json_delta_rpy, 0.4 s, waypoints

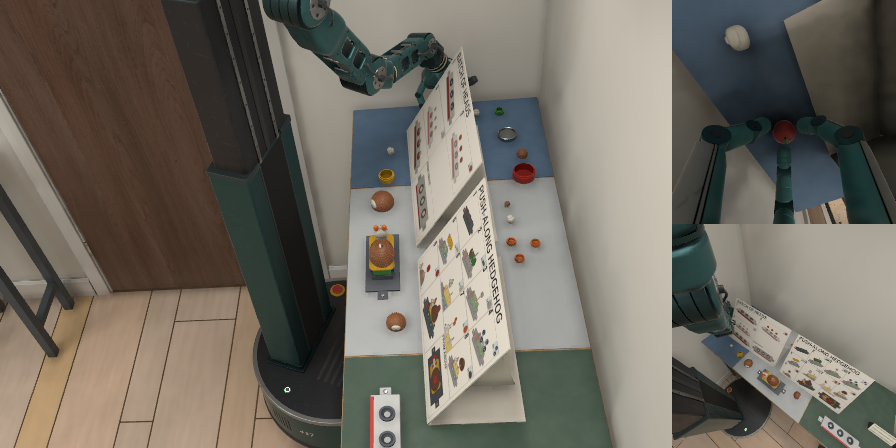R 191 454 27, -5 -9 -99, -52 -85 11, 37, tips 0 -27 153, 23 13 153, -23 13 152. Base. Camera 741 -1125 1417, -35 58 -73, 91 39 -12

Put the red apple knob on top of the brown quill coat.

{"arm": {"position": {"x": 0.0, "y": 0.1, "z": -7.1}, "rotation": {"roll": 0.1, "pitch": 0.0, "yaw": 0.0}, "thumb": {"thumb_x": 0.0, "thumb_y": -0.4, "thumb_z": 0.0}, "index": {"index_x": -0.1, "index_y": 0.3, "index_z": -0.1}, "middle": {"middle_x": 0.1, "middle_y": 0.3, "middle_z": 0.0}}, "base": {"forward": -0.1, "left": 0.0, "turn_left": 0.0}}
